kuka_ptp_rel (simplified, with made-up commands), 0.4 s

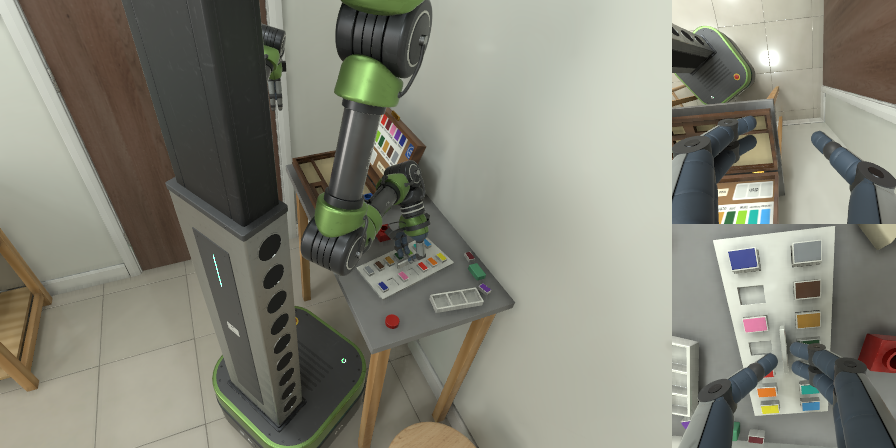R joints -9 -28 115 -36 -105 -66, 254 -257 851, 0 0 -100, 32 95 0, 14, tips 0 -16 145, 12 15 147, -12 15 147. L joints 24 -7 131 -16 -87 -160, 398 394 1042, 0 0 -100, 66 75 0, 59, tips 0 39 146, 12 -38 147, -12 -37 147. Torso joints 738. Base. Camera -489 -590 1700, 57 46 -68, 64 -77 2

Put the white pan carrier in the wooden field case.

R: PTP_REL {A1 -0.09, A2 0.42, A3 -2.27, A4 0.28, A5 1.45, A6 1.19}
R: GRIP(4.1)
R: SET_thumb({thumb_x 0.0, thumb_y 5.2, thumb_z -0.1})
R: SET_index({index_x 0.0, index_y -5.7, index_z 0.3})
R: SET_middle({middle_x 0.0, middle_y -5.5, middle_z 0.3})
L: GRIP(59.6)
